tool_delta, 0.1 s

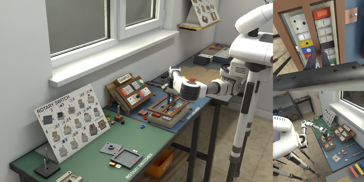R 244 872 1710, -5 100 3, -83 -5 55, 17. Base. Camera 971, 1 42 91, 100 -3 0

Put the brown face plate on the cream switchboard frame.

R500500505500499500483 B500500500
